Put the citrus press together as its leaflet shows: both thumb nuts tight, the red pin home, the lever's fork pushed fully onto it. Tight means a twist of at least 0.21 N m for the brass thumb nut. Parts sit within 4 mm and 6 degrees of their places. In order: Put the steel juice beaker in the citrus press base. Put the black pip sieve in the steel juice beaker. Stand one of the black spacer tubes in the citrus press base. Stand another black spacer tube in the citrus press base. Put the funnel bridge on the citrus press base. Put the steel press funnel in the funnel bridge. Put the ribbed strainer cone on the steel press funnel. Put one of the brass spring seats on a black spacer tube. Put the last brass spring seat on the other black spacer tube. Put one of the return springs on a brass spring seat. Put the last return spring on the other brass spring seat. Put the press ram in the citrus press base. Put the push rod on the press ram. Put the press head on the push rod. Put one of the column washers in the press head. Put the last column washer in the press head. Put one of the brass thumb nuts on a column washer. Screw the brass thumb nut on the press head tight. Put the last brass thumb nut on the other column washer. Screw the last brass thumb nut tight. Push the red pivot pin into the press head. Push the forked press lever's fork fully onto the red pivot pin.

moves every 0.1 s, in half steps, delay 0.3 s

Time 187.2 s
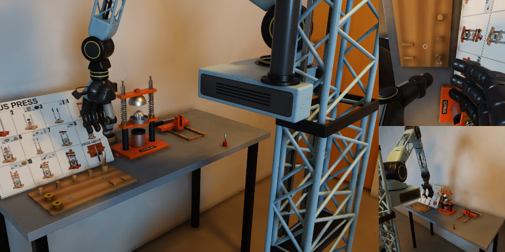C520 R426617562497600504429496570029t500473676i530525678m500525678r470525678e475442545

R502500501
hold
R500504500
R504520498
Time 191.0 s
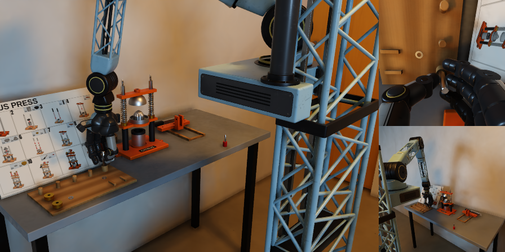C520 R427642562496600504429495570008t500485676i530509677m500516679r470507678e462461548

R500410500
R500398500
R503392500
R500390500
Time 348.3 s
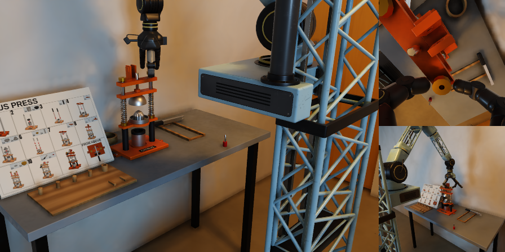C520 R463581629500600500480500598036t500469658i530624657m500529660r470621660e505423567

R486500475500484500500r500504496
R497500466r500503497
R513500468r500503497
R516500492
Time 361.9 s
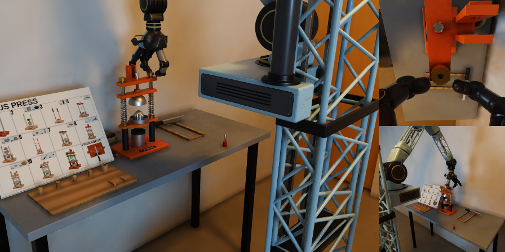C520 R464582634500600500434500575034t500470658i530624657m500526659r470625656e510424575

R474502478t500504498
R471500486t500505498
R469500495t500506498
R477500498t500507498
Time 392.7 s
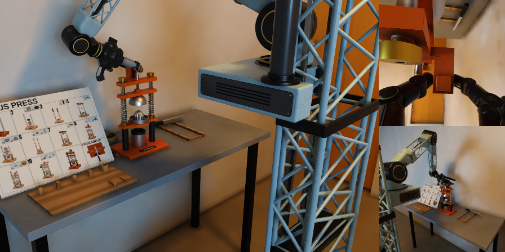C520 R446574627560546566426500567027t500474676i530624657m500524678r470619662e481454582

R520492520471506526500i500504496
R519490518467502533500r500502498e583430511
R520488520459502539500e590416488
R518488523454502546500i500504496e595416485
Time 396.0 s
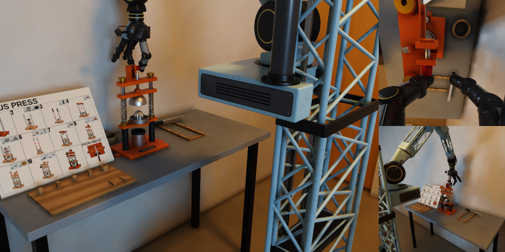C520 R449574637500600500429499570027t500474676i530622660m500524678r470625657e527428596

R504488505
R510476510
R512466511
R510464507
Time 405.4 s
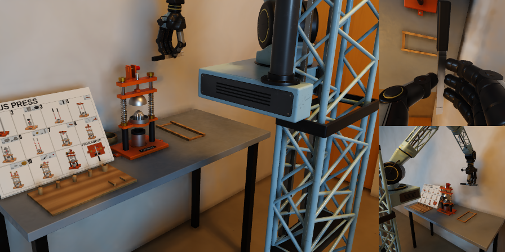C520 R482565678493600506421490560009t500482675i530513678m500513678r470513678e554429606

R500502391497450500500
R493502391497448500500
R484500392498446499500
R476500394498442499500
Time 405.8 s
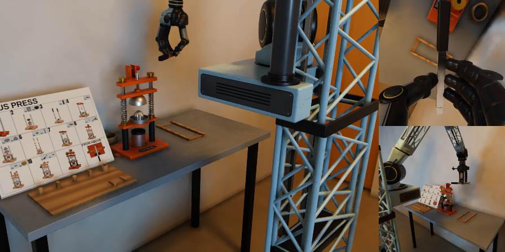C520 R483561656491600504405491531009t500482675i530513678m500513678r470513678e560420596

R469502396498438499500e507498497
R458502401497436500500e500506510
R448502405497434500500e490512517
R441506408497432500500
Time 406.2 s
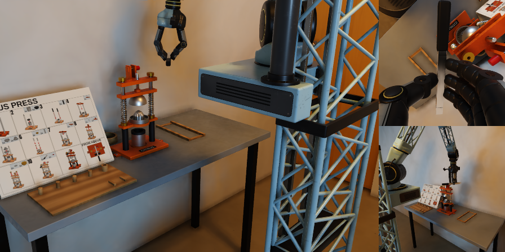C520 R480561633491600500401491491009t500482675i530513678m500513678r470513678e562416589

R446516414498438499500
R465532443498458499500
R481542471497478500500
R494530491
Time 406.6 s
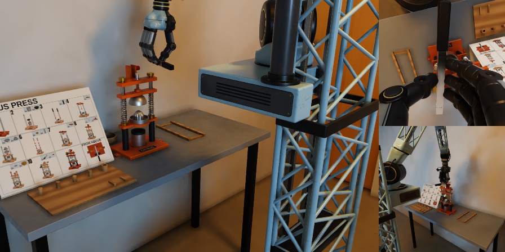C520 R470562612492600496417491445009t500482675i530513678m500513678r470513678e560418592

hold
hold
R500498500
hold
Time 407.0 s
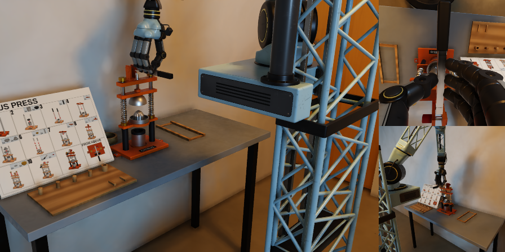C520 R464569604494600493430491429009t500482675i530513678m500513678r470513678e554422598

hold
R494502505501500498500
R487508511504500498500
R483510513505500496500
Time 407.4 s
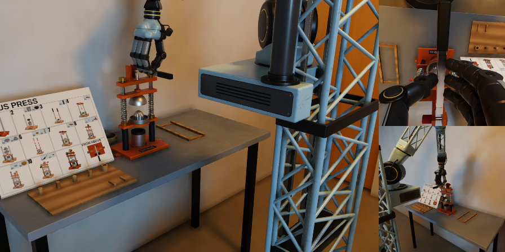C520 R464569604494600493430491429009t500482675i530513678m500513678r470513678e554422598

R486508509504500495500
hold
hold
R500500500
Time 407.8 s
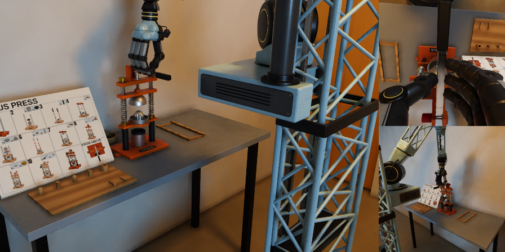C520 R462570606495600495430493429009t500482675i530513678m500513678r470513678e551423598

hold
hold
hold
hold
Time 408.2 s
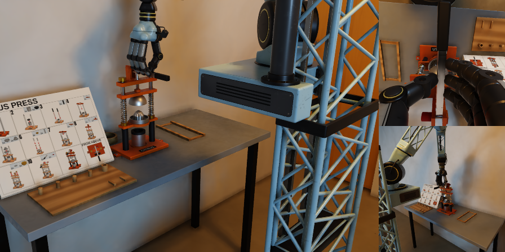C520 R461571607496600496430495429009t500482675i530513678m500513678r470513678e549424599

R495500504
R491500509
R489500512
R487500511
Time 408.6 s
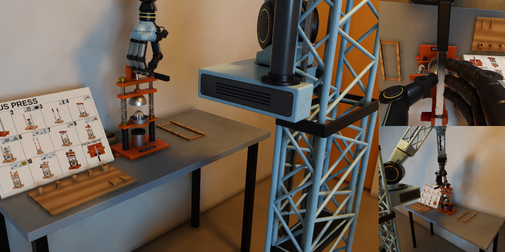C520 R461571607496600496430495429009t500482675i530513678m500513678r470513678e549424599

R487500511
R487500511
R490500510
R490500510
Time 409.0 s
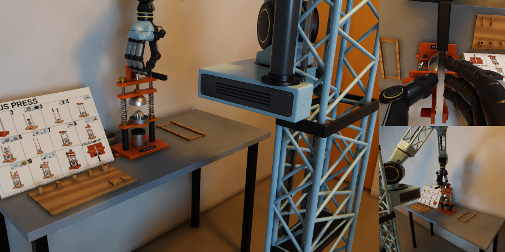C520 R459571609496600496430495429009t500482675i530513678m500513678r470513678e548425600

R489500512
R489502512
hold
hold
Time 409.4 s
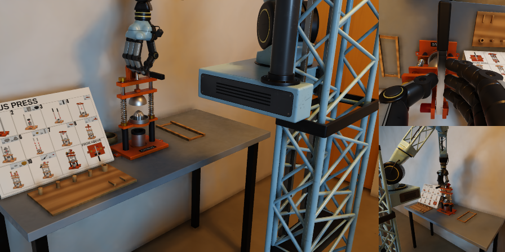C520 R456571611497600496430495429009t500482675i530513678m500513678r470513678e547426601

hold
Rt500514495i500492497m500493497r500492497
Rt500505498i500497499m500498499r500497499
Rt500499500i500501500m500501500r500501500
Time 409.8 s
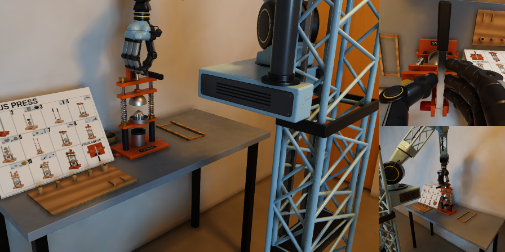C520 R456571612497600496430495429009t500482675i530513678m500513678r470513678e546427602

hold
Rt500499500i500501500m500501500r500501500
Rm500501500r500501500
Rt500497500i500503500m500503500r500503500
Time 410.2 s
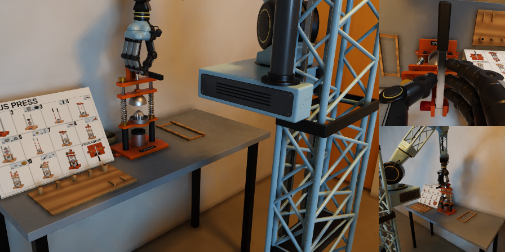C520 R456571612497600496430495429011t500480676i530515679m500515678r470514678e546427602

Rt500493500i500508500m500507500r500508500
Rt500491500i500509499m500508500r500509500
Rt500494500m500507500
Rt500498500
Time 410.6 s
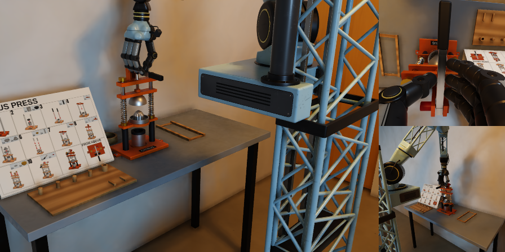C520 R455571612497600496430495429015t500478676i530516679m500517678r470516678e546428602

Rt500501500
hold
hold
R500476500t500497500i500504500m500504500r500504500
R500452500t500493500i500507500m500507500r500507500
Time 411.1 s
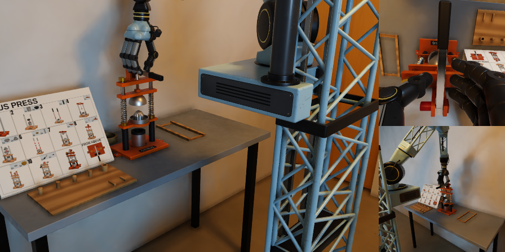C520 R455571612497600496430495429029t500472676i530525678m500524678r470524678e546428602

R501436498t500490500i500510500m500510500r500510500e528478478
R500430497t500488500i500511500m500511500r500511500
R502420497t500490500i500510500m500510500r500510500
R504412495
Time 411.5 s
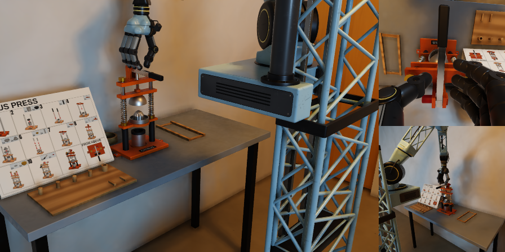C520 R455564612497600496430495429037t500469676i530529678m500529678r470529678e548425600

R504422495
R504442498
R501470498
R500490500t500499500
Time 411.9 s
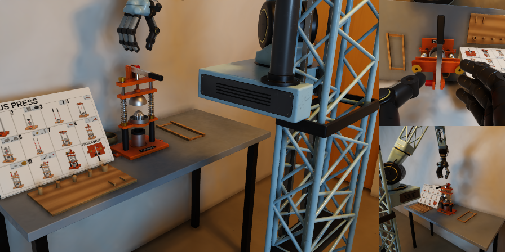C520 R456547612496600496430495429058t500459676i530540678m500540678r470540679e554419592

hold
hold
hold
hold
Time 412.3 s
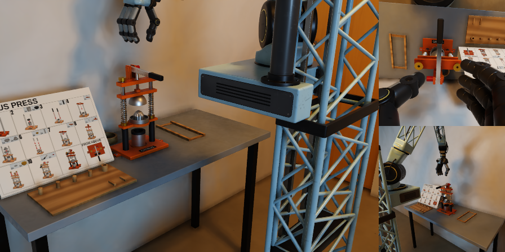C520 R456541611497600496430495429059t500458676i530540678m500540678r470540679e557416588

hold
hold
hold
hold
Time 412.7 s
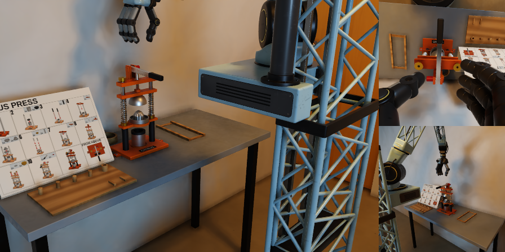C520 R456541611497600496430495429060t500458676i530540678m500540678r470540679e557416588

hold
hold
hold
hold
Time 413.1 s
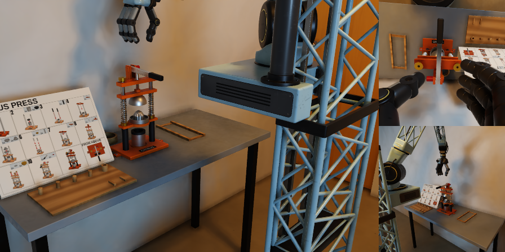C520 R456541611497600496430495429060t500458676i530540678m500540678r470540679e557416588

done
